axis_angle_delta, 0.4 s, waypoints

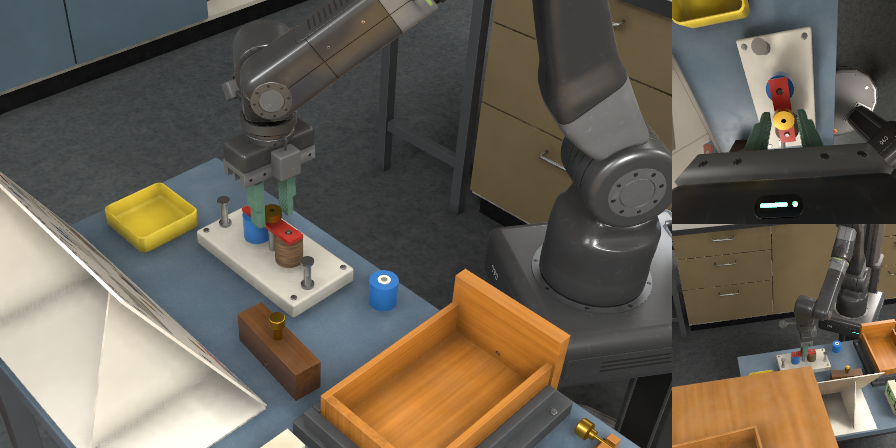R 495 -88 940, 0 0 -100, -87 -48 0, 35. Camera 586 826 1641, -15 -77 -62, -98 18 1

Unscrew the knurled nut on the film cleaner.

position: 0.0 0.0 0.0; rotation: 0.00 0.01 -1.00 52.3
